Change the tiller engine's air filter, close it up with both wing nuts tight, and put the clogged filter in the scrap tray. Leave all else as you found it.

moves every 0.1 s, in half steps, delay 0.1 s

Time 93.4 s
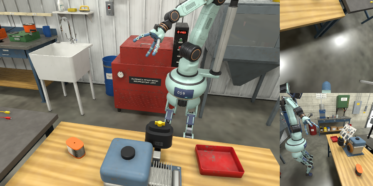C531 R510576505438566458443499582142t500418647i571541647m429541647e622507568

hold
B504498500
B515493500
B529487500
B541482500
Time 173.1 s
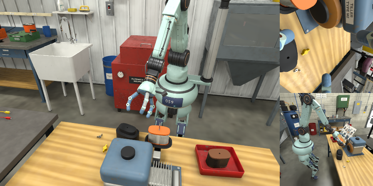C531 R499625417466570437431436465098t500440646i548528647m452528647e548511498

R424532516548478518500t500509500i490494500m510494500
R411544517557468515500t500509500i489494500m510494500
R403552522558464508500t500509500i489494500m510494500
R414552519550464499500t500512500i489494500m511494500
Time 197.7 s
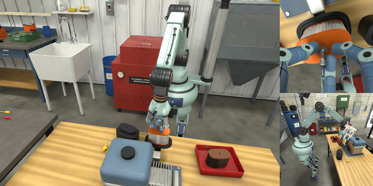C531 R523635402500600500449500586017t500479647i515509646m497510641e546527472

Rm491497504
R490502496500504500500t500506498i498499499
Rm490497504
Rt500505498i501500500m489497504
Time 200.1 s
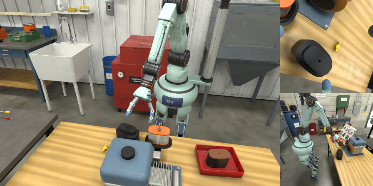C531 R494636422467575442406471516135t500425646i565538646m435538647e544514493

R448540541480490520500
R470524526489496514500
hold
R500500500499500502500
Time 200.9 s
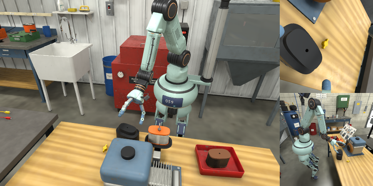C531 R485642429463562431409461514135t500425646i565538646m435538647e531521489

R489544479
R492538486
R496534491
R495530492
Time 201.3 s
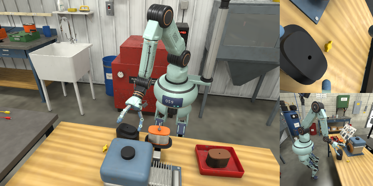C531 R483651425463563432409461514135t500425646i565538646m435538647e525528482

R498520496
hold
R500500500
Rt500507500i494497500m505497500
Rt500513500i489493500m510494500
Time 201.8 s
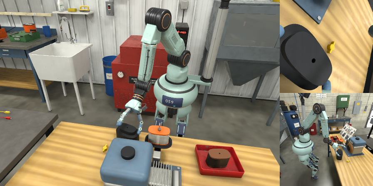C531 R483655424463563431409461514135t500425646i565538646m435538647e523531479

Rt500512500i489494500m510494500
Rt500508500i489494500m510494500
Rt500493500i489494500m499500500
Ri489493500
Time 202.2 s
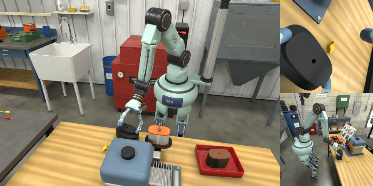C531 R483655424463563431409461514112t500436646i553531646m444533647e523531479

Rt500493500i489493500m498501500
Rt500506500i497498500m506497500
Rt500515501i491495499m516491500
Rt500515500i497498500m508495500
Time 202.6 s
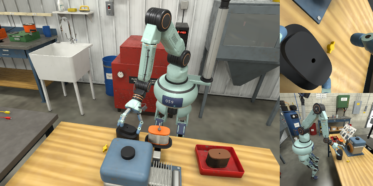C531 R483655424463563431409461514107t500430646i542524646m443533647e523531479

Rt500505500i497498500m502498500
Rt500510501i492496499m508491501
Rt500514501i485491497m518485500
Rt500516500i484491496m521484499
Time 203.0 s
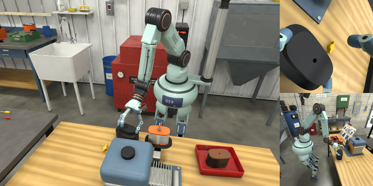C531 R483655424463563431409461514097t500436646i537521646m446533646e523531479

Rt500521499i485491496m523481498
Rt500521499i491495498
Ri496497499m518478498
Ri499499500m517476498
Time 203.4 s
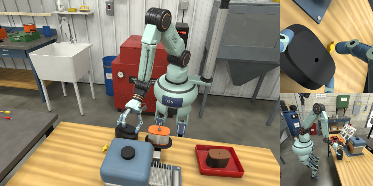C531 R483655424463563431409461514080t500439646i520511642m451536646e523531479

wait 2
Rm517475498
R502498501
hold
Rm516474498
hold
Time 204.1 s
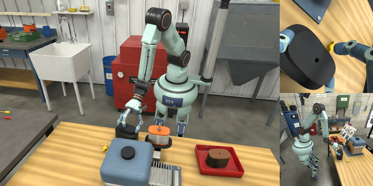C531 R483654424463563431409461514079t500439646i519510642m451536646e523531479

hold
R500486500
R500470500
R500450500
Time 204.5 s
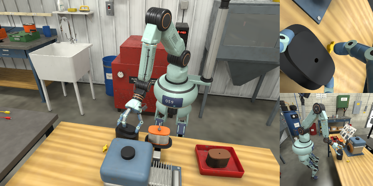C531 R483653424463563431409461514080t500439646i519510642m450535646e524530480

R502442501
R502458501t500520499m517474498
R500486500
hold
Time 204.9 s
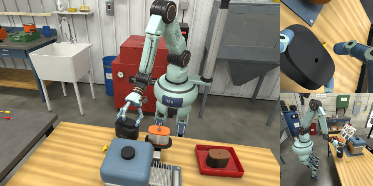C531 R483643424463563431409461514080t500439646i519510642m450535646e529523486

hold
R522452499495496497500
R542404501492494495500
R551384501492492495500
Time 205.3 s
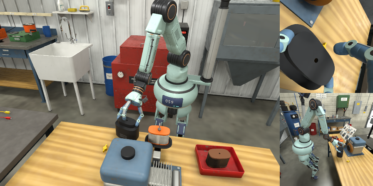C531 R485640424464562430409462513080t500439646i519510642m449535646e532520489

R552388500493490496500m517473498
R550388499497490498500
R550390496497490501500
R552400488499490502500
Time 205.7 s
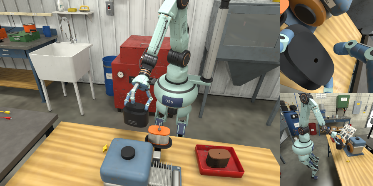C531 R496615424470559425407465509080t500439646i519510642m448534646e550507507

R556412474501488503500
R559436452503486502500
R560458434506484502500
R565478416506482502500
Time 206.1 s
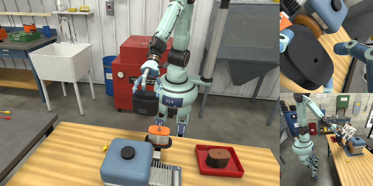C531 R508596419475559423407463501081t500439646i519510642m448534646e563503520

R565496411504482500500
R551518430503486499500
R531538458502490501500
R514552481500494500500
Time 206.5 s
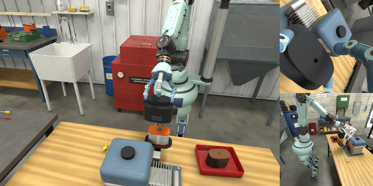C531 R522595401484562424408462489081t500439646i519510642m448534646e560505513

R503558495
R499562502
R499562502
R499562502
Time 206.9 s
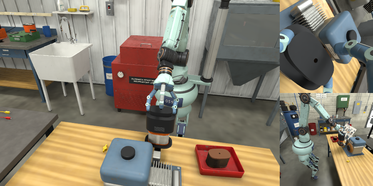C531 R524607399486562423408462486081t500439646i519510642m448534646e556507504

R499560502
R499536502
R502510501
hold
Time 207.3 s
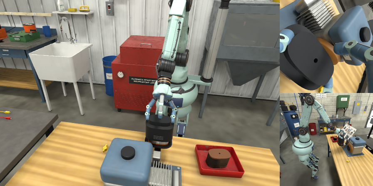C531 R523619399486562423408462486081t500439646i519510642m448534646e552511495

hold
R500504500501500503500
R500510500500498504500
R502520501
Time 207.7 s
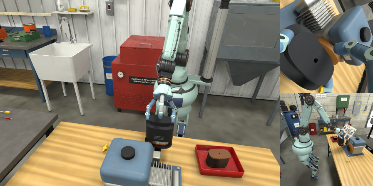C531 R524619399485562423409461486081t500439646i519510642m448534646e552511495

R502526501
R500528500
R500528500499500502500
R500522500
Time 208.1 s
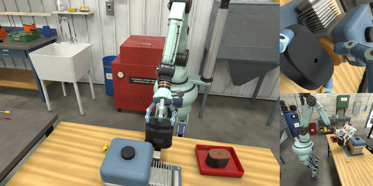C531 R524624399485562423409460486081t500439646i519510642m448534646e551513491

R502516501t500515500m517484499
R500508500t500505500m505493500
R500502500t500499500i501501500m499500500
Rt500496500i503502500m497501500
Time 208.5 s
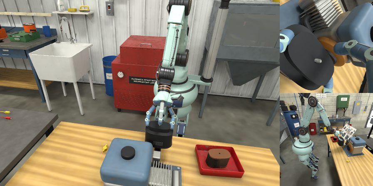C531 R524628399485561422410460486081t500439646i519510642m448535646e550515488

Rt500495500i505503501m496501501
Rt500485499i527516504m485506500
Rt500486501i542524505m482506500
Rt500492500i538522503m488504499
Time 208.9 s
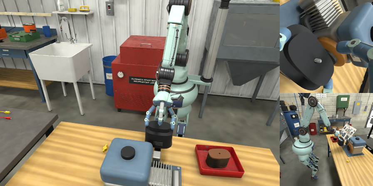C531 R524628399485561423410460486096t500432646i526515644m441537647e550515488

Rt500500501m498499500
Ri509506498m505496500
Ri504502499m506496500
hold
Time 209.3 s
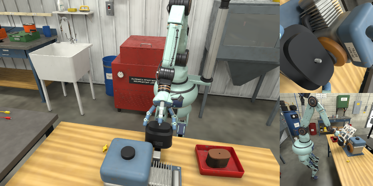C531 R524628399485561423410460486136t500424647i563536647m431540647e550515488

hold
R500498500
hold
R500496500
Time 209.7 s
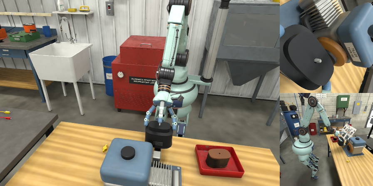C531 R524628399485561423410460486134t500425647i565537647m436537646e550515488

R500494500
R500492500
R500490500
hold
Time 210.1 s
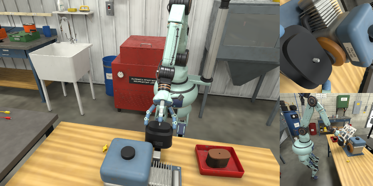C531 R524627399485561423410460486134t500425647i565537647m436537646e550514489

hold
hold
hold
R504466512
R503434525
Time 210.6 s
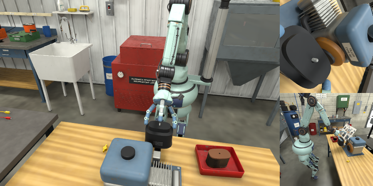C531 R524625399485562423410460486134t500425647i565537647m436537646e550514490

R492438535505502503500
R474466538513504506500t500505500i495497500m506497500
R444504536525506513500t500511500i489494500m511494500
R420536537535506520500t500511500m511494500
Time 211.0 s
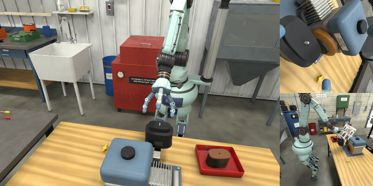C531 R520615407481566427411457485128t500427647i562536647m439536647e555508503

R413554537545502519500t500508499i490494500m511494500
R408558537551500516500t500505500i489494500m511494500
R407560527552496511500t500505500i489494500m511494500
R407564517553490505500t500506500i489494500m510493500
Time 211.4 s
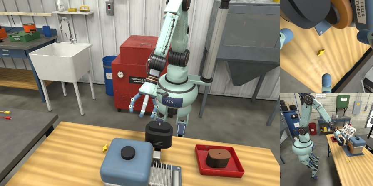C531 R501627415470583452417453470100t500438647i549528647m452528646e550511497

R409570506552484497500t500508500i490494500m510493500
R411574498549482490500t500509500i490494500m510494500
R417578490542480486500t500509500i490494500m510494500
R416582483535478482500t500509500i490494500m510494500
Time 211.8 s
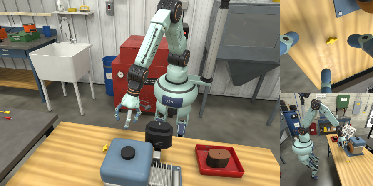C531 R481643417477596483421472445076t500448647i537521647m464521647e536522482

R418582479526478478500t500511500i489494500m510494500
R418584479518480478500t500512500i490494500m510495500
R417584478512480481500t500512500i495498500m504498500
R422578481505482484500t500512500i496498500m504498500
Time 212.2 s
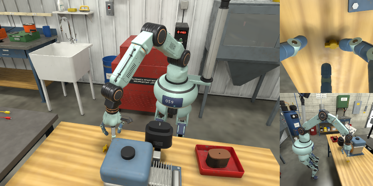C531 R464661413495600499429496430049t500461647i525514647m475514647e517547468

R453548489t500506500i499499500m501499500
R484514495498498499500t500503499i492495498m507496498
Rt500505500i499499500m501500500
Rt500506498i495497498m505497498
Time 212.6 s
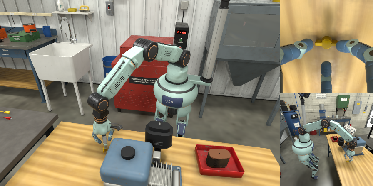C531 R456670411501600501433501425037t500469646i521512646m479512646e507565465

Rt500504500i502502501m498501501
hold
Ri503502501
R498500499
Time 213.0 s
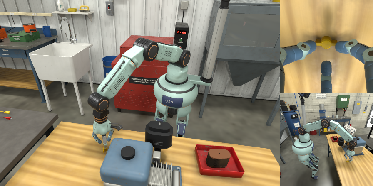C531 R456670411500600500433501426035t500474646i521513647m479512646e508564465

hold
R498500499
hold
hold
R502520501500502500500
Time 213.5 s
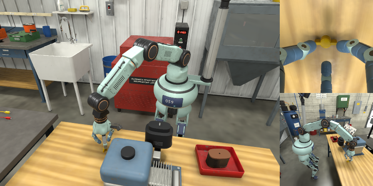C531 R456669410500600500433500426036t500474646i522513647m478513647e507565465

R501536503
R499538502500502500500
R500530500
R500526500
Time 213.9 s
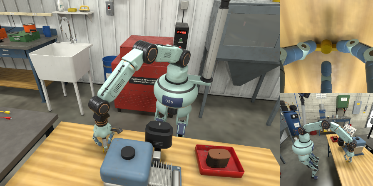C531 R456675411500600500432501426036t500474646i522513647m478513647e507568464

R500524500
R500514500
hold
hold
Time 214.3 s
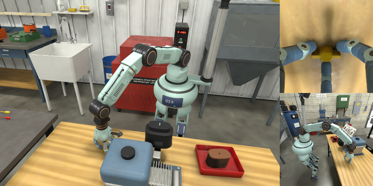C531 R456680411500600500432500427036t500474646i522513647m478513647e506571464

Rt500504500i496497500m504498500
hold
Rt500504500i496497500m504497500
Rt500504500i495497500m504497500
Rt500504500m504497500
